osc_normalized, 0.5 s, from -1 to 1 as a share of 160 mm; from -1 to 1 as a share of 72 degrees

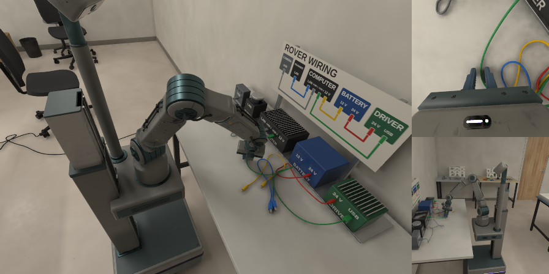R 482 -105 822, 20 31 -93, 83 -56 -1, 20. Base. Camera 21 -631 1540, 31 67 -67, 92 -38 4

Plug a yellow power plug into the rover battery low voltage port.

[0.002, -0.001, -0.024, 0.000, 0.000, 0.000, 1.00, 0.000, 0.000, 0.000]
